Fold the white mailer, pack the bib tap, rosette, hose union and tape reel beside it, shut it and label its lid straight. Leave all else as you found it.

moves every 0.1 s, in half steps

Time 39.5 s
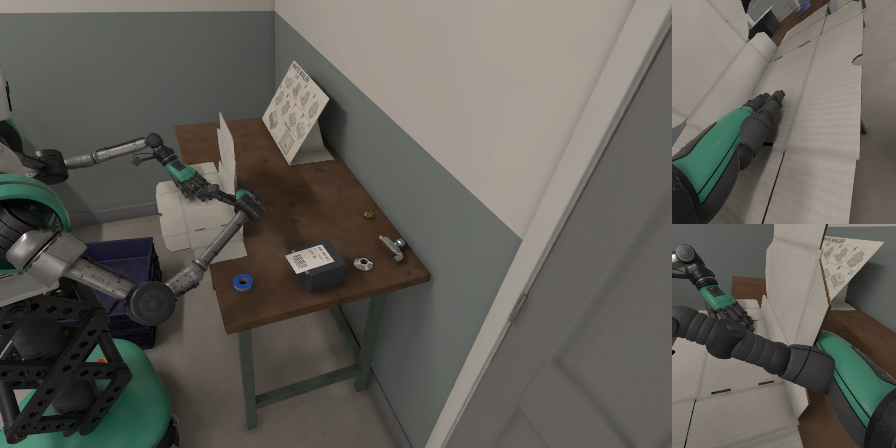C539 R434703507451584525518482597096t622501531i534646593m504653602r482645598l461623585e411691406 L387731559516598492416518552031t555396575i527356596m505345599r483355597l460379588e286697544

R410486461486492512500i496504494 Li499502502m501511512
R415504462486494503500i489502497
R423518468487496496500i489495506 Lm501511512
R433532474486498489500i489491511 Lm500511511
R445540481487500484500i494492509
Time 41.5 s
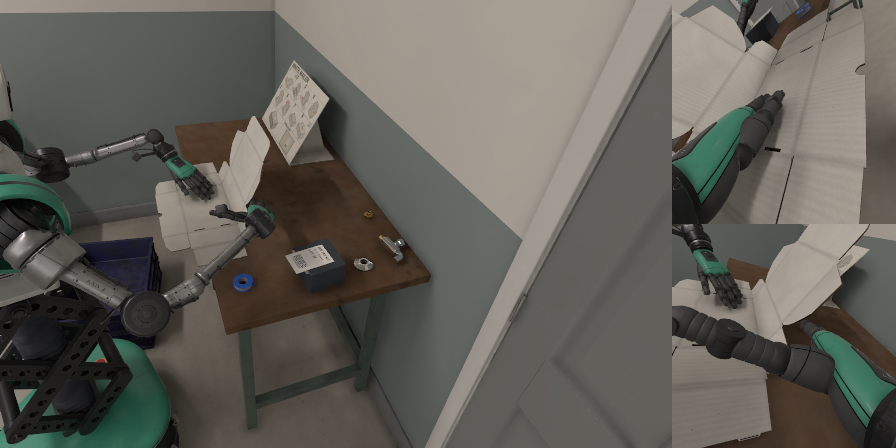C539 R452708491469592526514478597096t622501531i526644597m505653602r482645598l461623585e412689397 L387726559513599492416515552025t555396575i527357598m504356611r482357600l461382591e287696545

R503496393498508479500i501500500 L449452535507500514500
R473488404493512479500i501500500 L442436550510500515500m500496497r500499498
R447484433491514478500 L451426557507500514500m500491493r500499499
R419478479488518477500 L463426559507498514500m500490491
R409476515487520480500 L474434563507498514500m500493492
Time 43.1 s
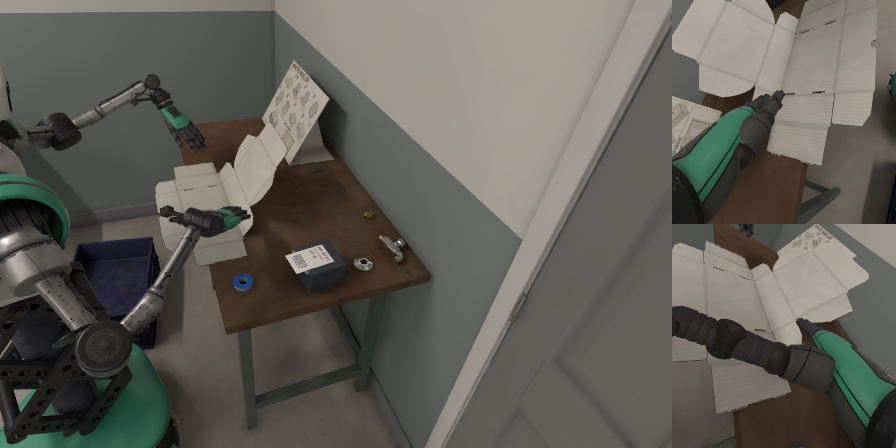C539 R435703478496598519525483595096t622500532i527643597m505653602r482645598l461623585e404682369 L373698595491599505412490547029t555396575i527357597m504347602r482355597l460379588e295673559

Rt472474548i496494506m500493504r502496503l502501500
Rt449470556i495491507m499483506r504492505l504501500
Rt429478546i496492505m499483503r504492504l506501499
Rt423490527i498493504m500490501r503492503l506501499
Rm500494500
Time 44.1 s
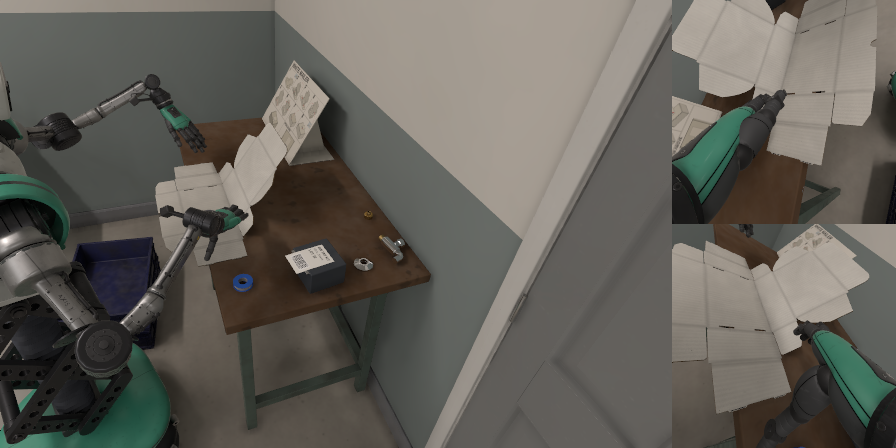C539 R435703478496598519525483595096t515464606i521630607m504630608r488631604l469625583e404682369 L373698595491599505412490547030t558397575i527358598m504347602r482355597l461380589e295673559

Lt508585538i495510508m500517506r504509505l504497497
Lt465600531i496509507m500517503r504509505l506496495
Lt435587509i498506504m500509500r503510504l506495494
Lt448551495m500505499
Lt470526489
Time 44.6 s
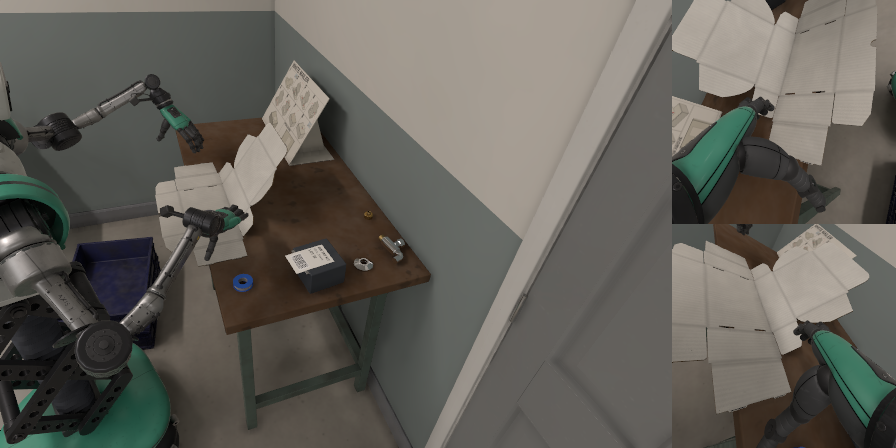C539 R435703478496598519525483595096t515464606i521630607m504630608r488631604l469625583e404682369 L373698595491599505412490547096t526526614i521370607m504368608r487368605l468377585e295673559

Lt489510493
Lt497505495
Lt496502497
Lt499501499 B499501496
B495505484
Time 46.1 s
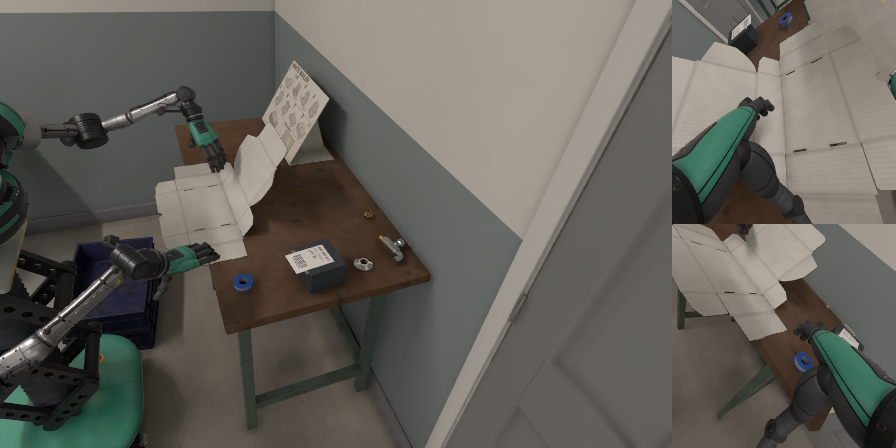C539 R420703439503598519556482581096t515464606i521630607m504630608r488631604l469625583e354682347 L401697570493599508433490574096t515537607i521370607m504369608r487369605l470376585e316673563

hold
L502500499
hold
hold
hold
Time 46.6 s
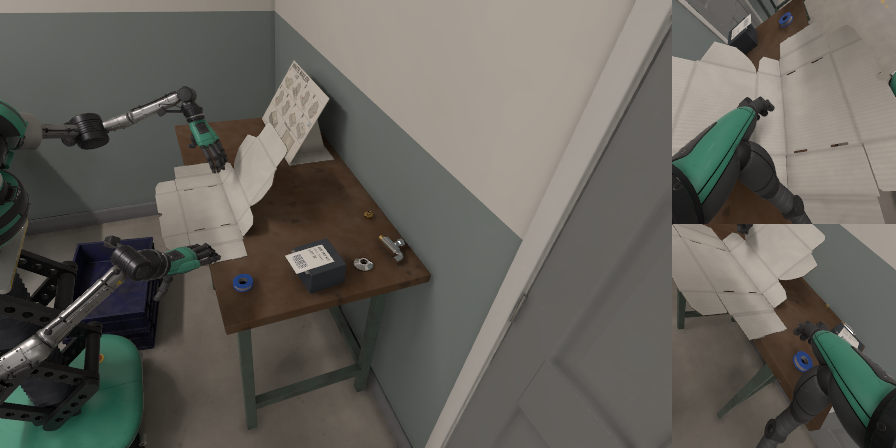C539 R421703439503598519556483581096t515464606i521630607m504630608r488631604l469625583e355682347 L401698570493599508433490574096t515537607i521370607m504369608r487369605l470376585e316673563

hold
hold
R491504543501508497500 L506504481497506499500t500496504i500504504m500505504r500505504l501505505
R479508585502516495500 L509508461496510497500t500490508i500510508m500510508r500511509l502509510
R469508610503522492500 L513512451495514496500t500488509i500512510m500512510r500513510l502512511
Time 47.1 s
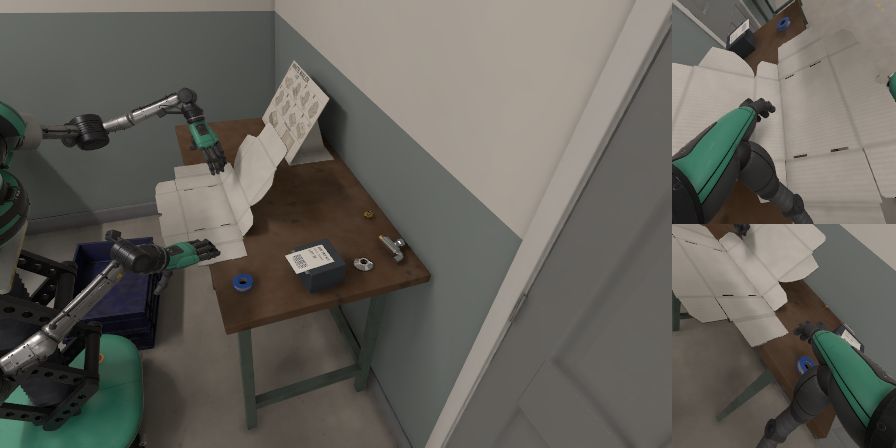C539 R419704446505598519560482578096t515464606i521630607m504630608r488631604l469625583e357686351 L402698566494600507436491576096t515532610i521375611m505374612r487374609l471382591e317674562

R465510610502522490500 L514514452494514496500t500490507i500513509m499511509r500513509l501512509
R458514607503522489500 L511518461493514495500t500493504i500513508m499512508r500513508l500511508
R454516602503524489500 L509522469493514495500t500496502i500513507m500513507r500512506l500510507
R449518598503524489500 L505524475493516495500t500496502i500511505m500513504r500512504l500507505
R446522595502524490500 L504526478494516496500t500495503i500510503m500511502r500509501l500502501
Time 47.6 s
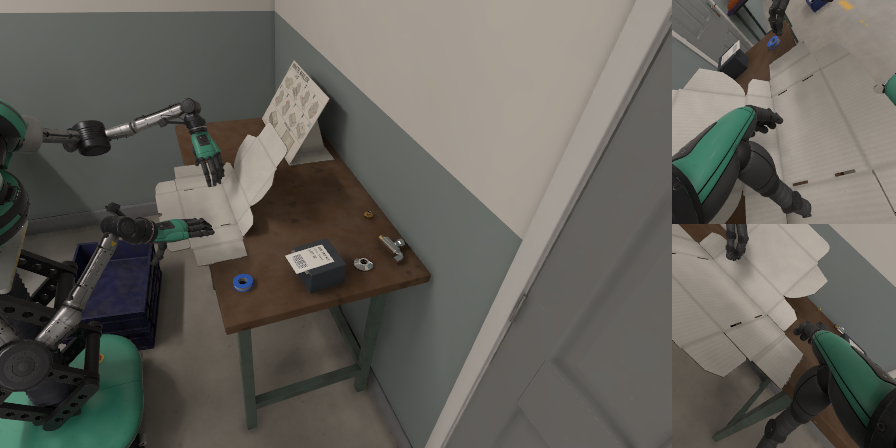C539 R409708473516597519573475564096t515464606i521630607m504630608r488631604l469625583e359701373 L405703557499600502446498584096t515520619i521395624m504394625r487395621l472399604e319678559

R444524592502524490500 L503534485496510497500t500492504i500502501m500503500r500504500l500502501
R442526588503524489500 L501542493t500492504i500503501m500503501r500502500l500499499
R440526585503524489500 L499546498t500490503m500502500l500499499
R438528581503522489500 L498544501t500494501i500507501m500504500l500501501
R434528572505512488500 L500534500t500502500i500501500m500501500l500496498
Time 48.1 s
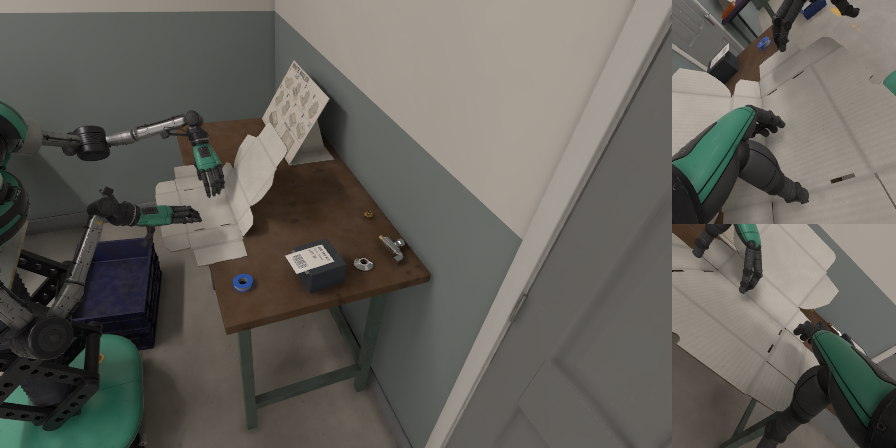C539 R395715495527595517582468547096t515464606i521630607m504630608r488631604l469625583e351712397 L406713555500600500449500586091t515507624i521402626m504401625r488400622l472399604e318681557

R425532556507500487500 L500526500t500499500l500498499
R413534536507492487500 L501520497t500497501m500499500l500502501
R400536520507488487500e464512483 L499518498
R395538509507486487500 L499516498
R398542503507484487500 L500514500
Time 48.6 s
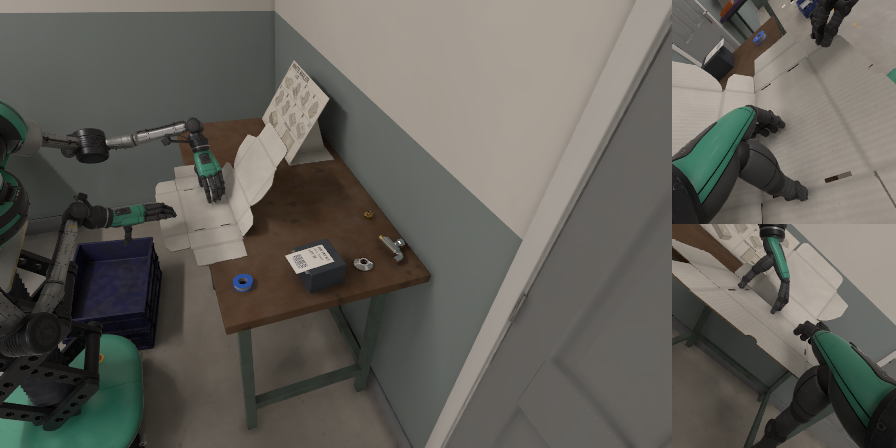C539 R375723504536590523576457549096t515464606i521630607m504630608r488631604l469625583e341715398 L406718555500600500449500586090t515506624i521401626m504401625r488400622l472400605e318683556

R412550500510484488500 L500518500
R436560497510484488500 L498522501
R475572499505488493500e500498469 L498522501
R516576505e513496486 L498524501
R551554516e522496509 L499526503m500499502
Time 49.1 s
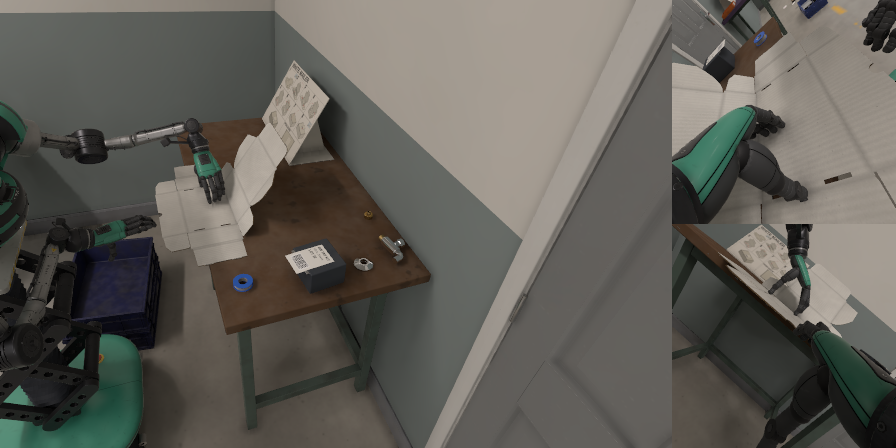C539 R360739505541585533565447554096t515464606i521630607m504630608r488631604l469625583e338715391 L406719555502600500449501586090t515507624i521401626m504402624r488400622l472400605e317683556

R564526523499504503500e523496519 L499528503t500498500
R547506521 Lm500498502
R524500512
R511500508497498504500m500502499 Lt500497501
Lm503499502
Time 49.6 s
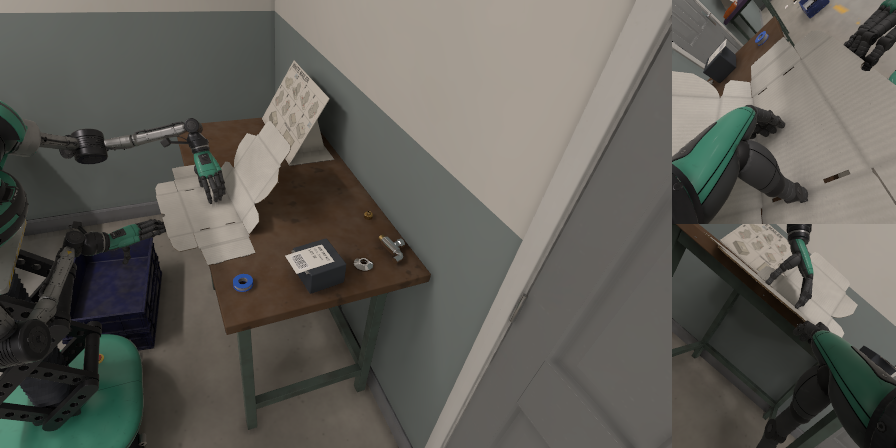C539 R368742507542585533567447552096t515464606i521630607m504629609r488631604l468626583e340715393 L406719555502600500449501586091t515507624i521401626m502401625r488400622l472400605e317683556

Rm500502498
Rm500503498 Lt500496501m504499502
R507492505t500505506i500494505m500495505r500495505l503495506
R505478504t500511509i500489509m500489509r500489509l503490511 Lm504499502
R505462504t500511508i500488509m500488509r500488510l503490511 Lt500496501
R505452504t500509506i500488508m500488508r500488509l501490509 Lm504500502
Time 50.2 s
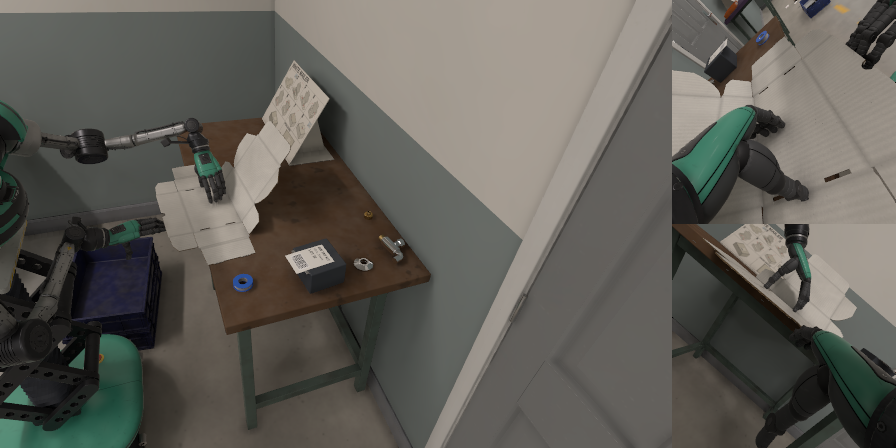C539 R368738508541585532567448553096t515474615i521618616m504616619r488619614l471616593e341715394 L406719555502600499448502586091t516506624i521401626m504400625r488400622l472400605e317683556

R506448504t500506504i500489508m500490507r500488508l501489509
R508446503498498501500i500491506m500497503r500494503l500495504
R515444503498496501500t500503502i500495503m500499502r500496502l500496503e522494507
R526444507498494501500t500505503i500497501m500502500e531492509
R539448509499492503500t500505503i500498501m500501500 Lt498496500
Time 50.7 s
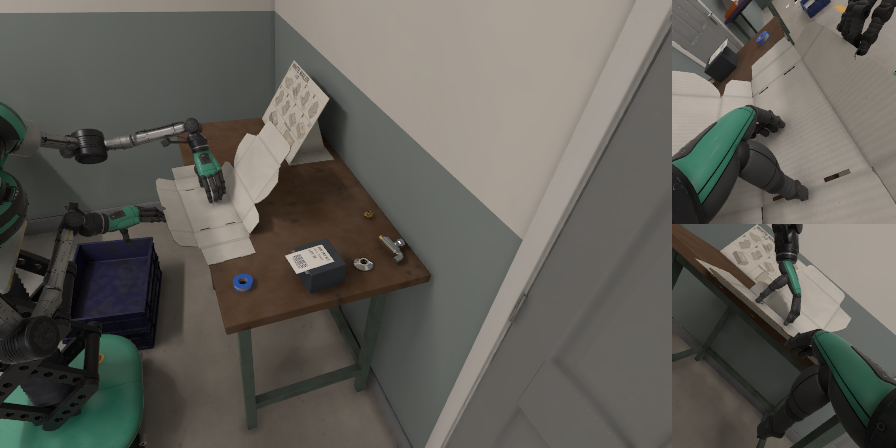C539 R370724508539586533566449556096t515482620i521608623m504604625r488605622l472607601e344714395 L406719555503600500448502586091t515506625i521401626m504400626r488400622l472400605e317683556

R546454510497490504500t500508502i500493502m499500500 Lt499496501i500501500m501501500l500498499
R553462511494490505500t500503501i500500499m499505499r499505499 Lt500492502i500503501m501502500l501500500
R558468513492490506500i500502499m499505499r498506498 Li500503501
R561476514491490509500m499505499r498506498 Lt501492501
R564484514489490513500m499503499r498505498 Lt501491501i500503500m501503501
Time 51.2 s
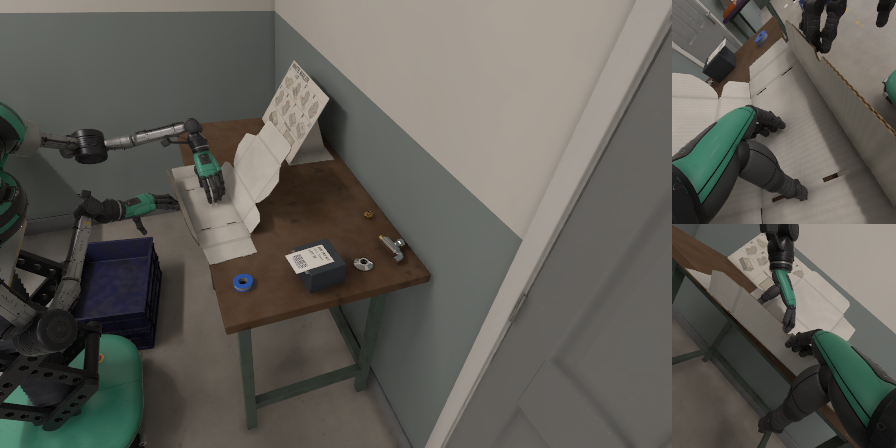C539 R381715511532589532562455564096t515486622i521608623m504610624r489607621l472607601e354710398 L406719555502600500449501586090t515506625i521402626m503399624r488400622l473400605e317683556

R563492513487492514500r498505499e550472519 Lt501490501i500504500
R561496514485492514500m499500500r497505499
R558504513485494514500m500498500r496506499 Lt500492501i500502500
R555514515485494514500m500498501 Lt500494501i500501500
R543512509486494512500r496505498 Lt500495501
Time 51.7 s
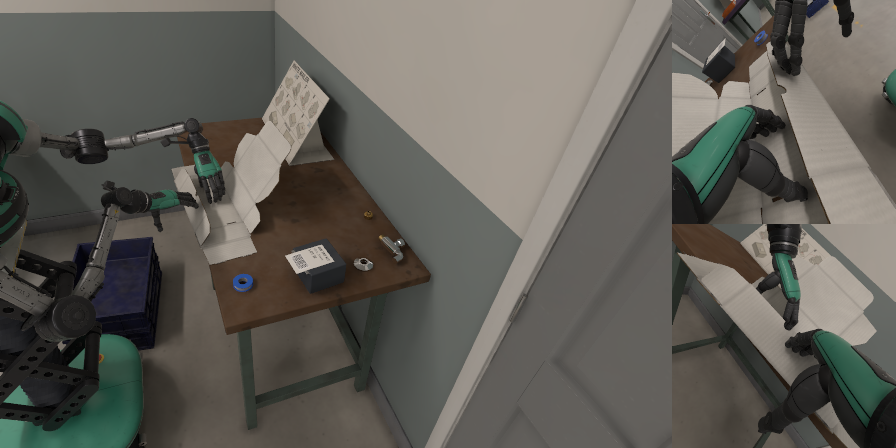C539 R393715513520595523561470573096t515486622i521608623m504609624r488609621l472607601e364704403 L406719555502600500449501586090t515506624i521403625m503399624r488400622l473400605e318683556

R526500498488492511500 Lt500496501i500500501m501503501
R499486480491490509500 Lt500497501i500499500m501502501
R470476459494486505500
R450480438493482504500
R442492426492482506500r499499500 Lt500498500
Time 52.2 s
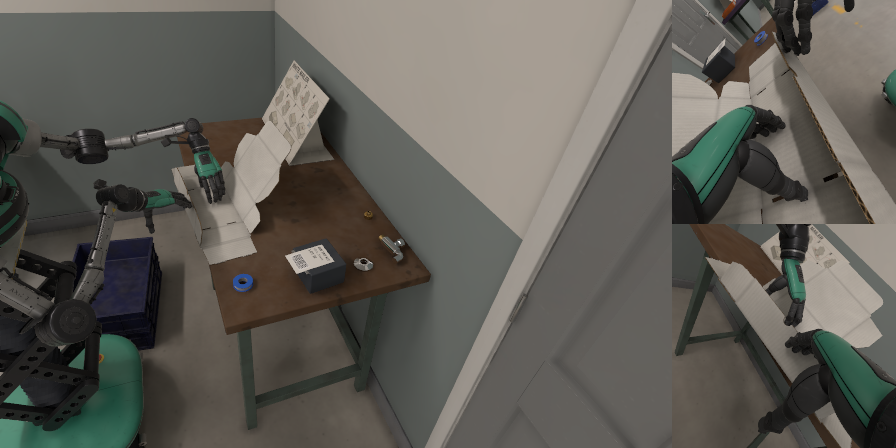C539 R387710504513597519552477582096t515486622i521608623m504608625r485613619l472607601e367702398 L406719555502600500449501586090t515506624i521403626m503400624r488400622l473400605e318683556

R453508416487482509500r500498501
R470524407481482512500e502482416
R488532407480484513500r502498501e503474418
R501536419480488510500r502498501
R509534435482490509500
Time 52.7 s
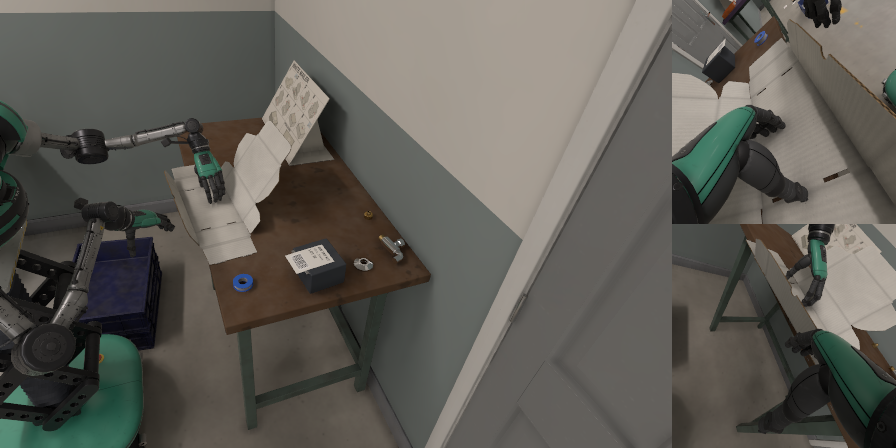C539 R381715482504600507542492590096t515486622i521608623m504608625r487610620l472607601e367698379 L406719555502600500449501586091t515507624i521403626m503400624r488400622l473400605e318683556

R516534449484490508500
R517526467488492506500r500499500 Lt500498501
R511514486
hold
R504500503498500501500
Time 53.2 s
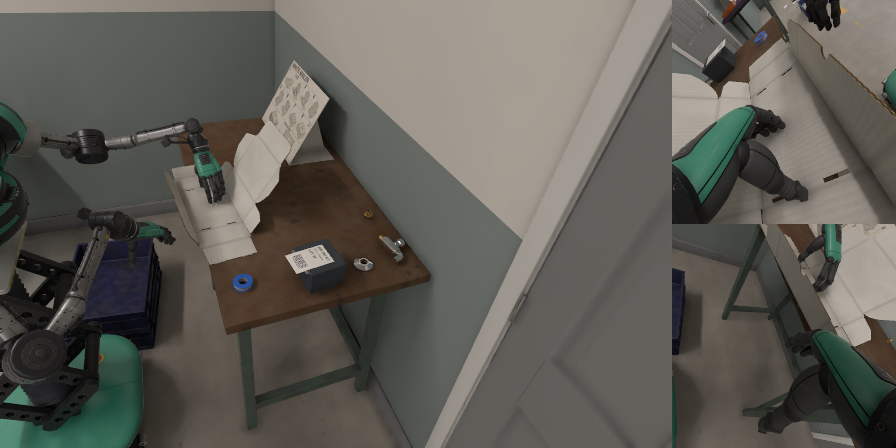C539 R383719476500600501538499592096t515486622i521608623m504608625r487609621l472607601e367695372 L406719555502600500449501586090t515507624i521403626m503400624r488400622l473400605e318683556

hold
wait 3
R505504504
R505504506
hold
hold
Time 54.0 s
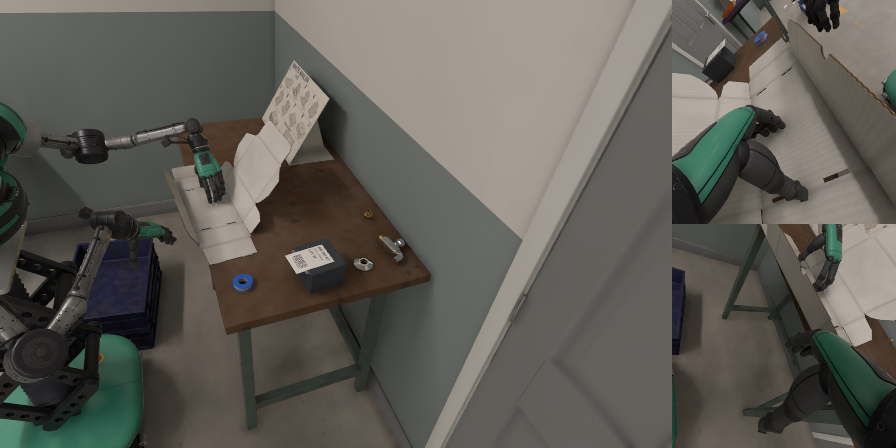C539 R383719476500600500538500592096t515486622i521608623m504608625r487609621l472607601e367695373 L406719555502600500449501586090t515507624i521403626m503400624r488400622l473400605e318683556

hold
R530500498500492500500
R559498497500484500500
R573484505503486501500
R566470518504494500500
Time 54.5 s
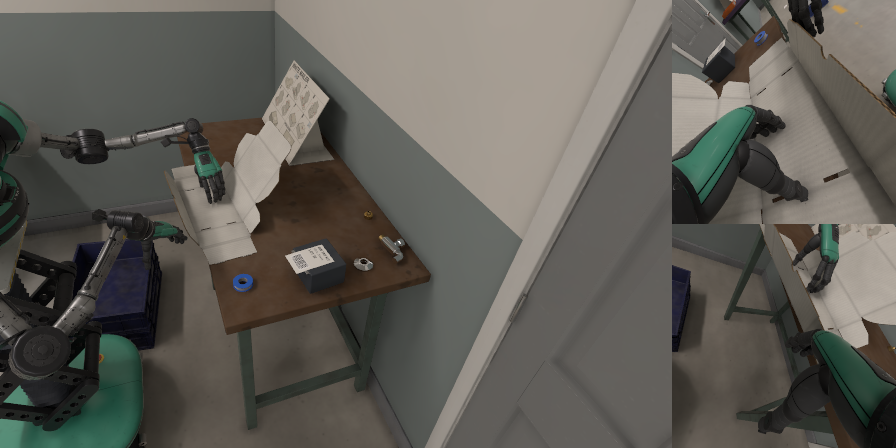C539 R393717476500600501531499595096t515486622i521608623m504608625r487609621l472607601e370692373 L406719555502600500449501586090t515507624i521403626m503400624r488400622l473400605e318683556

R566464531506496499500
R568470541505492497500l500501499
R575484549504486498500
R576500555504482498500
R562512563502478499500
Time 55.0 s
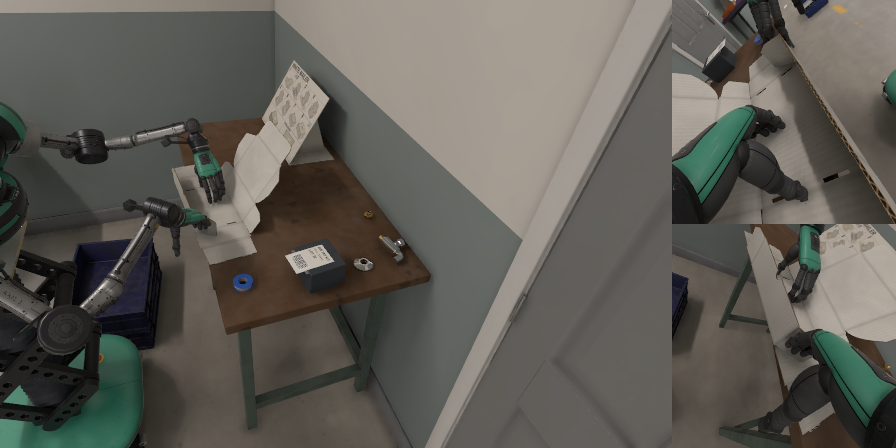C539 R411713487501600505521495598096t515486622i521607623m505601626r487608621l472604602e377689385 L406719555502600500449501586091t515507624i520403626m503400624r488400622l473400605e318683556

R540516569502474499500
R507520575500474500500m499510497l499503498
R481520573498476501500i501510497m500505498
R464518557497478499500i502507498m500501500
R463516537500484500500i502505498
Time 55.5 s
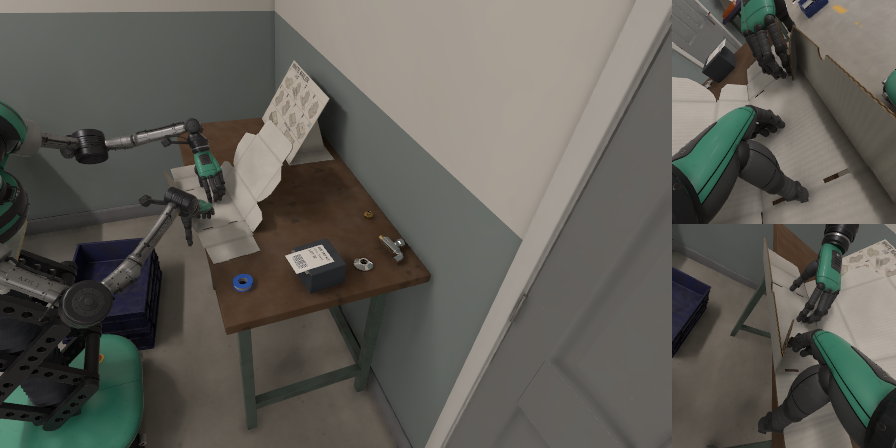C539 R409716502500600505500495600096t515486622i521609623m504610624r487608621l472605602e380688400 L406719555502600500449501586092t515508624i521402625m503400624r488400622l473400605e318683556

R480510515
R504500495500502500500m500499500
R530490471500514500500
R543484449500524500500
R545486430500528500500
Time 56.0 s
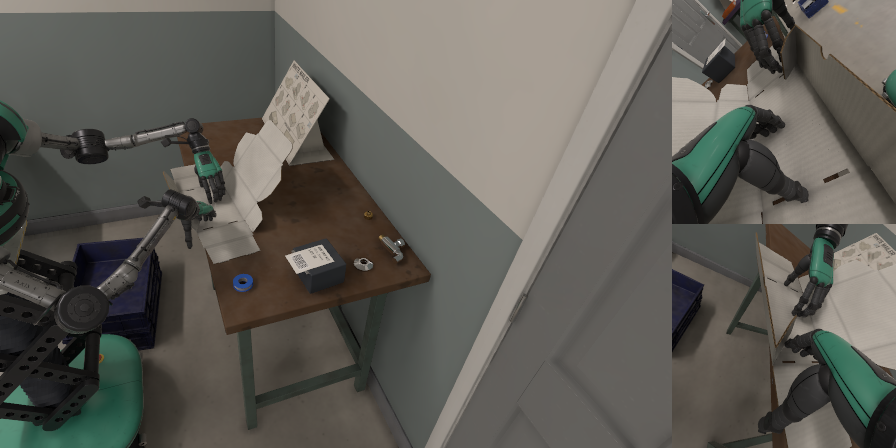C539 R413714496501600506509494599096t515486622i522607624m504608624r487608621l472605602e380688397 L406719555502600500449501586092t515508624i521402625m503400624r488400622l473400605e318683556

R541492427500526500500i500503498
R561500444498520501500i500501499l500502499
R591504467498514501500
R613504480496512502500i500502499l500501499
R617506487492514502500
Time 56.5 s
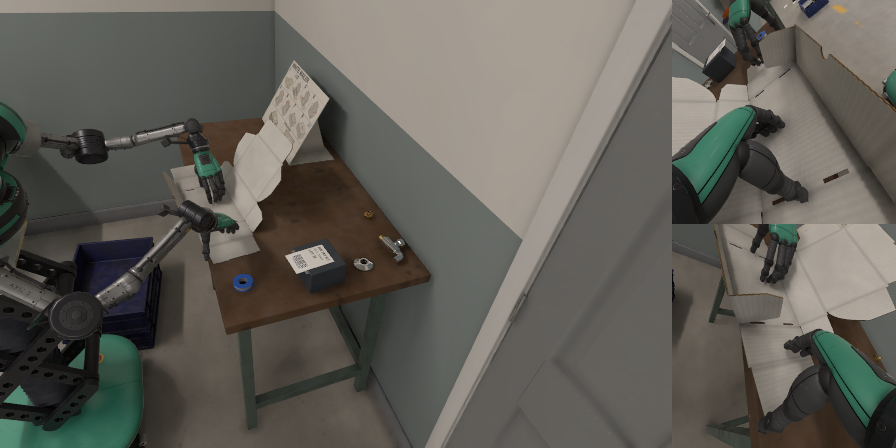C539 R433714484501600504525496597096t515486622i521604625m504608624r487608621l472606601e381686391 L406719555502600500449501586092t515508624i521402625m503400624r488400622l473400605e318683556

R613506501492514502500
R608508517494510501500
R594510530496506500500
R584510540
R571510542
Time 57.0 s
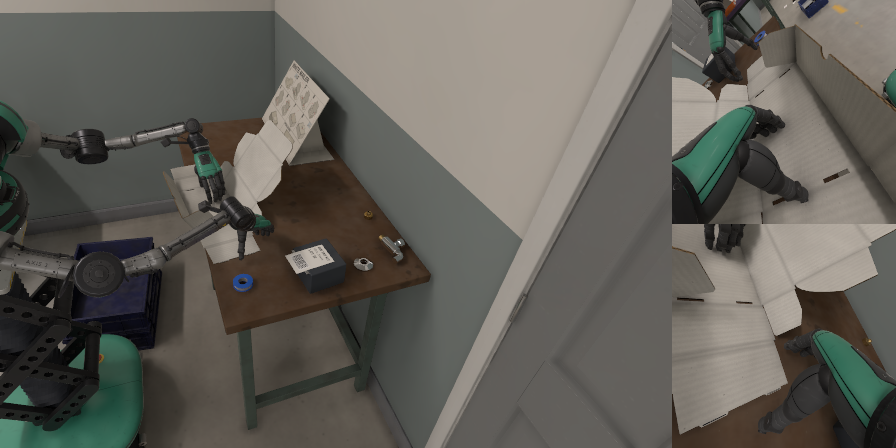C539 R456716489499600500531500595096t515486622i521604625m504608624r487608621l472606601e387675410 L406719555502600500449501586092t515508624i521402625m503400624r488400622l473400605e318683556

R548508536
R528506528
R518506527
R516506528
R506508533e483434576
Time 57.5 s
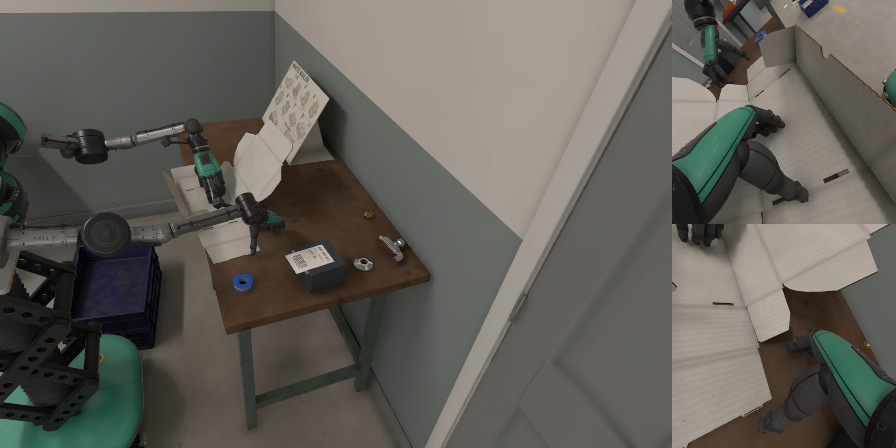C539 R462717495500600500531500595096t515486622i521604625m504608624r487608621l472606601e387662428 L406719555502600500449501586092t515508624i521402625m503400624r488400622l473400605e318683556

R489506544e481456559
R484500544501500497500e490490528
R489494526e508536467
R484492504502500499500i500505498
R475500490i500504498
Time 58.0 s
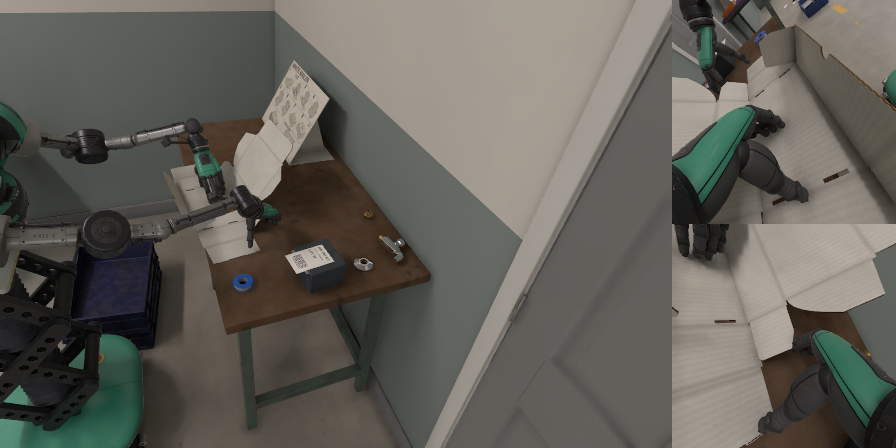C539 R459716501501600501531499595096t515486622i521605624m504608624r487608621l472606601e386662429 L406719555502600500449501586092t515508624i521402625m503400624r488400622l473400605e318683556

R477494490503500501500i501504498
R478494493i501504498
R476492492i502505498
R460488496503494501500i502505497
R439484500504490500500i502505497
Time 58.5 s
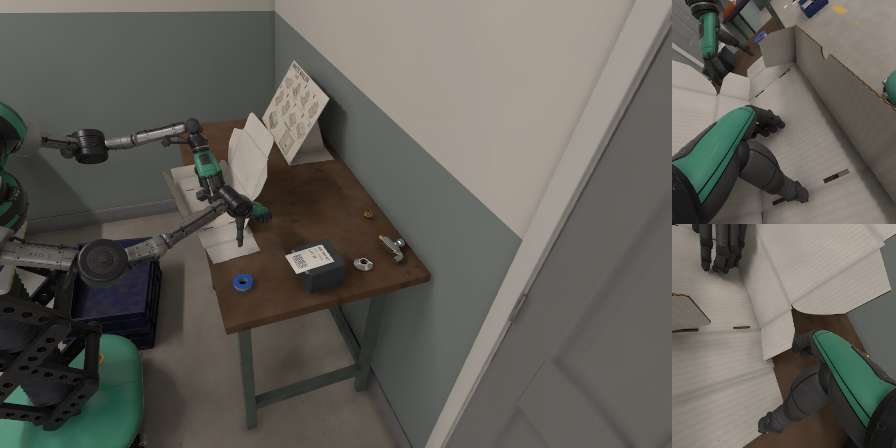C539 R450712499501600504530496595096t515486622i521606624m504608624r487608621l472606601e388671415 L406719555502600500449501586092t515508624i521402625m503401624r488400622l473400605e318683556

R430486518504486498500i502505497
R433490537500484500500i501505496
R439496552499482503500i501507496
R440500553499482503500i501506496
R435512545500478500500
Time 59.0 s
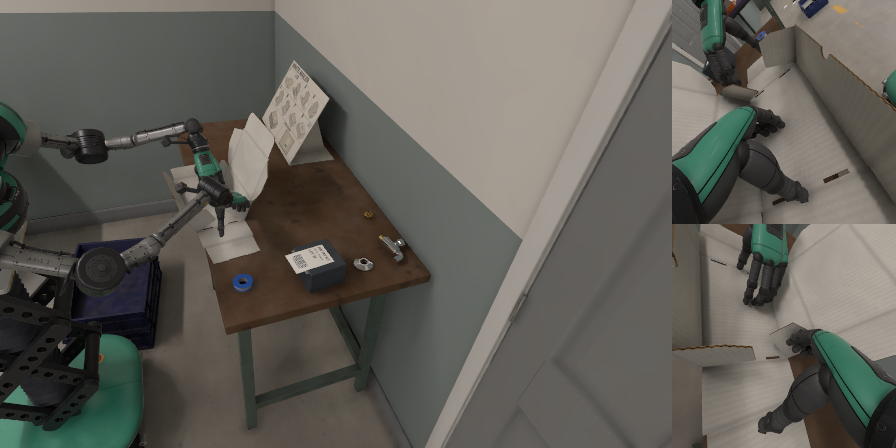C539 R433710508501600505516495599096t515486622i522612620m504608624r487608621l472606601e387675412 L406719555502600500449501586092t515508624i521402625m503400624r488400622l473400605e318683556

R435522536500476500500i501502499e492512506
R458530537500478500500i500499501
R488528547500480500500i500498502
R507526548499482503500i499496503
R513514538499486503500i499495502r500501500
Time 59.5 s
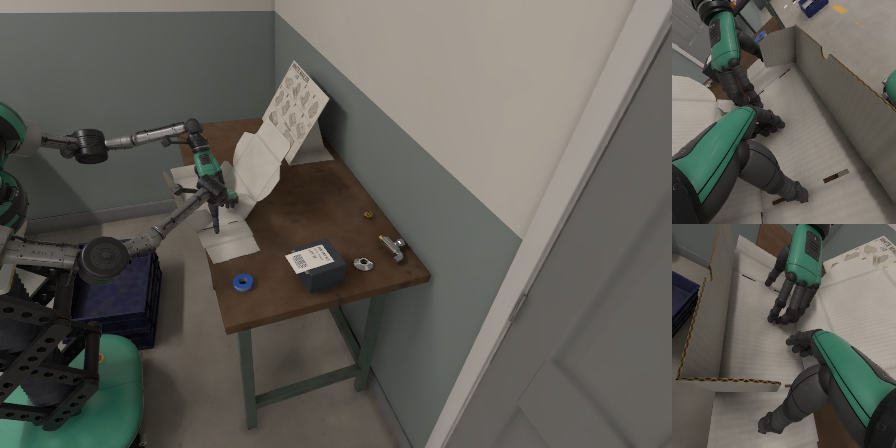C539 R427716518500600505498495600096t515486622i522611622m504608624r487608621l472606601e384675421 L406719555502600500449501586092t515508624i521402625m503400624r488400622l473400605e318683556

R505480511500498500500r500502500
R494442485499510498500
R496430475497510495500r500501499
R504436487495504489500
R515450503489492483500
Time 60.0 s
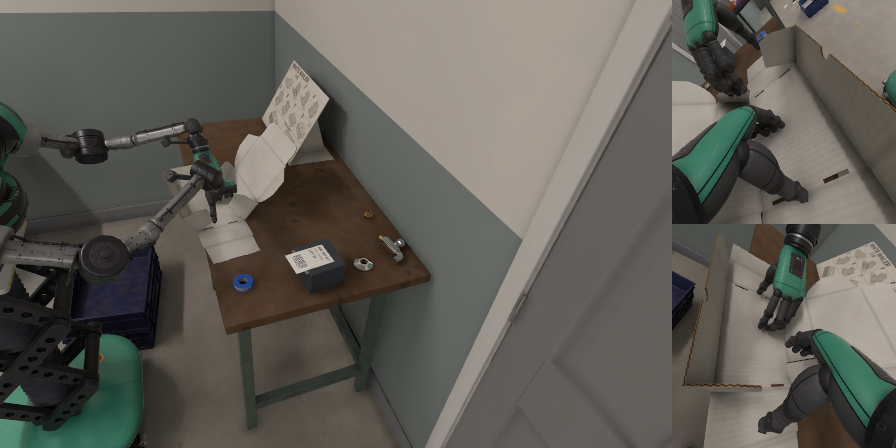C539 R426704515504600504501496600096t515486622i521608623m504608624r487609620l472606601e387672418 L406719555502600500449501586092t515508624i520402625m503400624r488400622l473400605e318683556

R523462515484480477500
R527472518482474473500r500500501
R530480514484474472500
R532488510484474472500
R531496509484476472500r500499500
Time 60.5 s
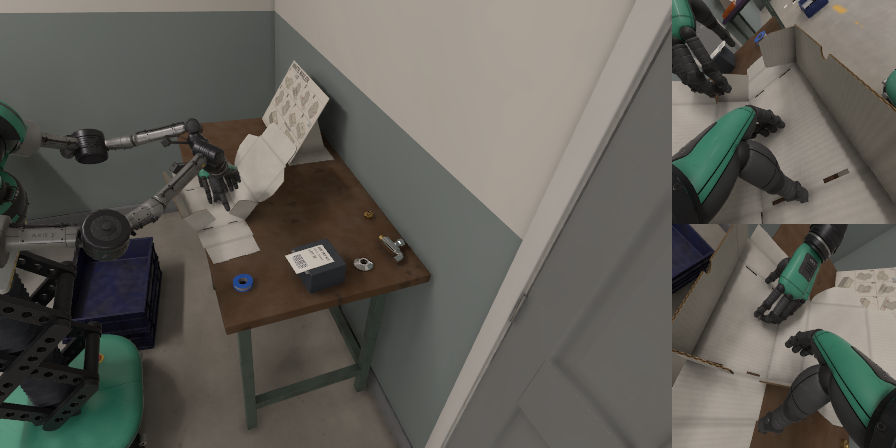C539 R434697517529595492481514597096t515486622i521608623m504608624r487609621l472606601e387662427 L406719555502600500449501586092t515508624i521402625m503400624r488400622l473400605e318683556

R523500506488484481500
hold
hold
hold
R508524507502500499500
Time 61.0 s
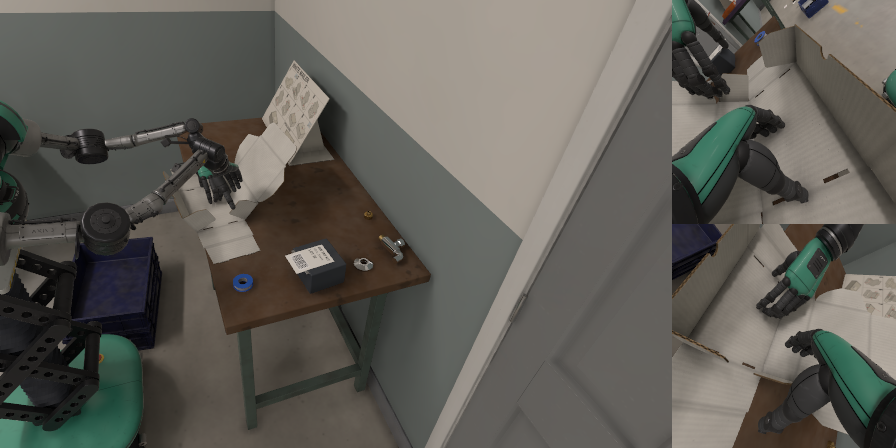C539 R436697518535593490477518596096t515486622i521608623m504608624r488609621l472606601e387659430 L406719555502600500449501586092t515508624i521402625m503400624r488400622l473400605e318683556

R513544511503498501500
R515556512503496501500
R515550512
R509536509
hold
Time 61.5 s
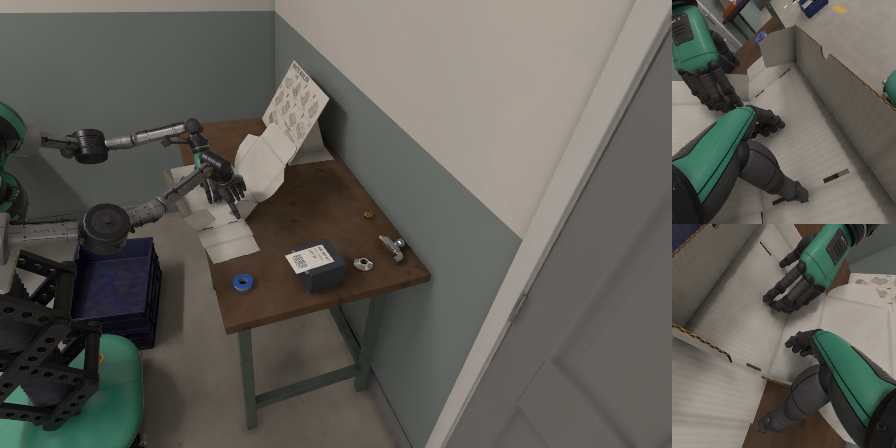C539 R439707520535593493475517595096t515486622i521608623m504608624r488609621l472606601e384662433 L406719555502600500449501586092t515508624i521402625m503400624r488400622l473400605e318683556

hold
hold
R504502503t503520503i500488503m500512497r499511496
Rt504531505i501485503m500515495
Rt503529504i502485503m500514495r499509496
Rt503529500i503485502m501509497
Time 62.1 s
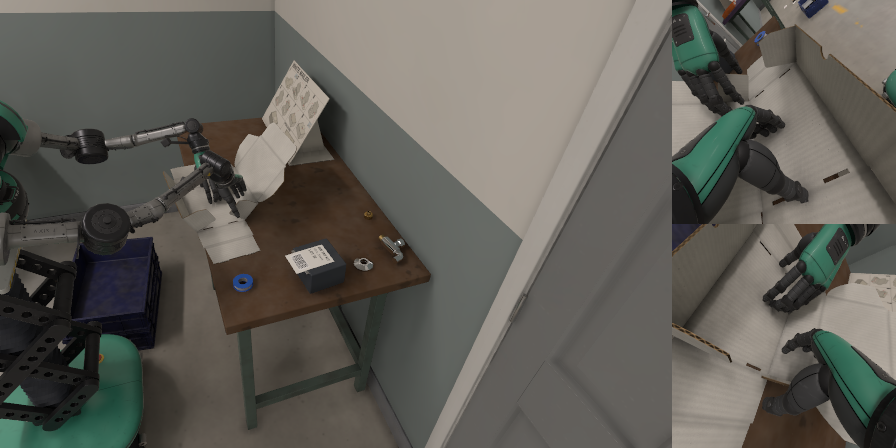C539 R439707520535593493475517595081t518513626i522593626m504622620r487619617l472606601e384662433 L406719555502600500449501586092t515508624i521402625m503400624r488400622l473400605e318683556

Rt503530497i502485501m501506499
Rt503526495i500485500m500505499
Rt502518496i499485499m500505499
Rt501508498i498485498m500505498
Ri498486497m500505498
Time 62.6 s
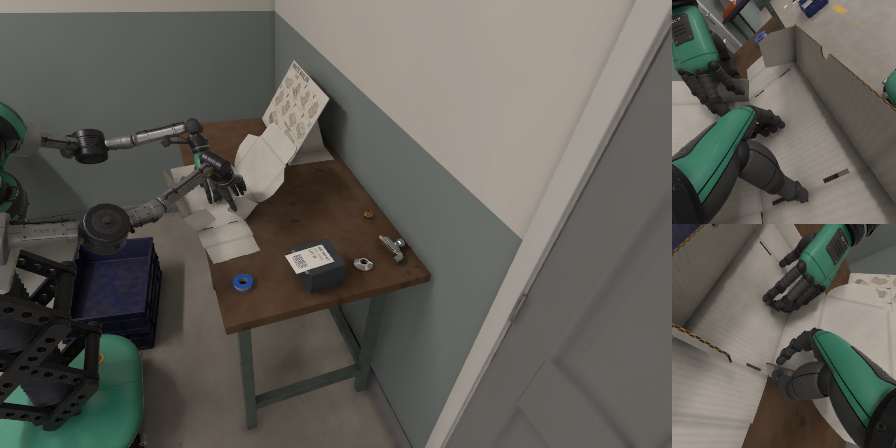C539 R439707520535593493475517595040t522546622i523569626m504632618r486620616l472606601e384662433 L406719555502600500449501586092t515508624i521402625m503400624r488400622l473400605e318683556

Ri499486496m500504498
Ri499486495
Rt500503498i499487495
Rt498501498i499487494
Rt497501498i499487494
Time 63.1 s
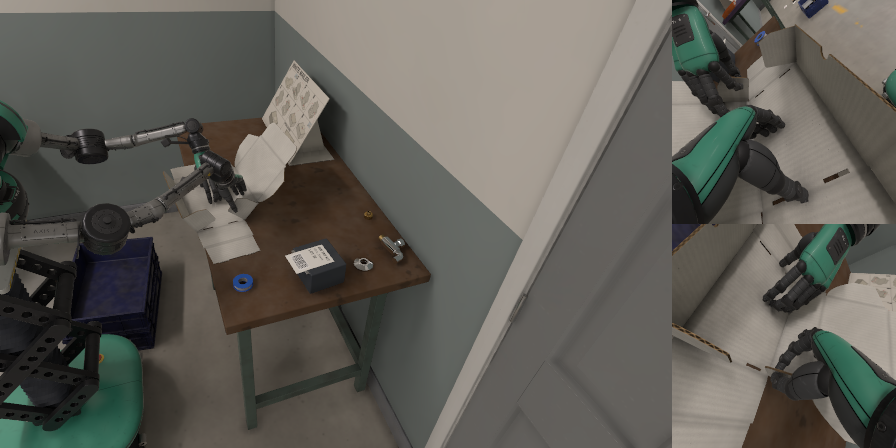C539 R439707520535593493475517595039t521543623i522557623m504636616r486620616l472606601e384663433 L406719555502600500449501586092t515508624i521402625m503400624r488400622l473400605e318683556

Rt497505497i498487494
Rt498511495i498488493
Rt499515494i499488493
hold
L501502502500500500500
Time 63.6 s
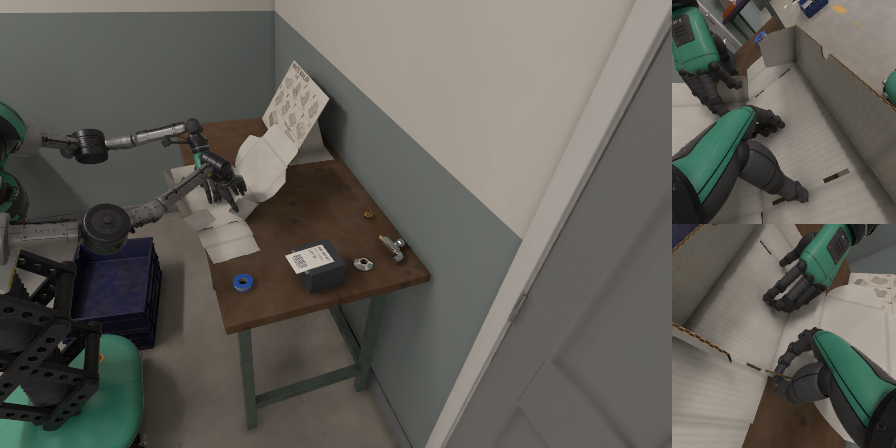C539 R439707520535593493476517596039t518540623i523552620m504636616r486620616l472606601e384663433 L406719555502600500449501586092t515508624i521402625m503400624r488400622l473400605e318683556

hold
hold
L500504500
hold
Rt500514494 L500500500500500500500
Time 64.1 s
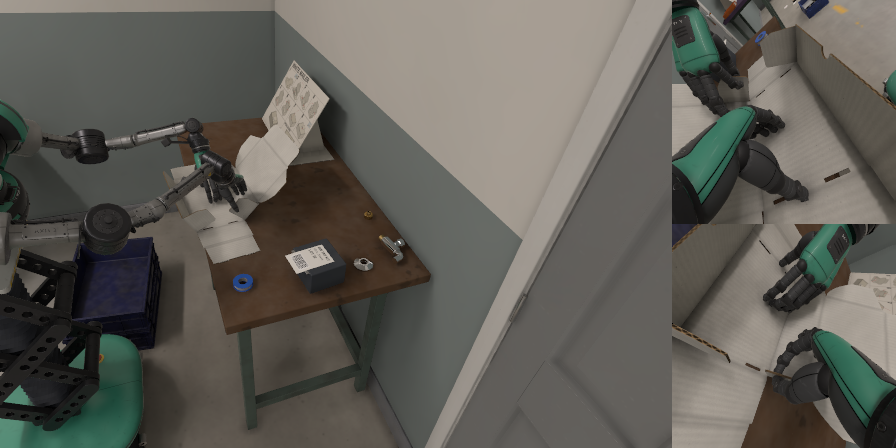C539 R439707520535593493476517596039t518540623i523551620m504636616r486620616l472606601e384662433 L406719555502600500449501586090t515507624i521402625m504401625r488400622l473400605e317683556

hold
hold
hold
L500500500
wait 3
R486506491494500501500
R474514484487502502500 Lt499500500i500498500m500498500r500498500l500499499
R465520480484502499500 Lt500504499i500494499m500494500r500495499l499496498
